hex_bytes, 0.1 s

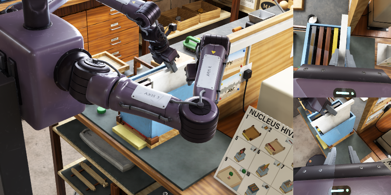R 184 779 1347, -12 76 64, 98 0 19, 35. L 113 832 1544, 38 86 34, 66 0 -75, 18. Base. Camera 1148, 1 53 85, 100 -2 0

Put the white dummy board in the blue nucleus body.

800800800800800800AEC7977FC8AE800800800FF9800800800
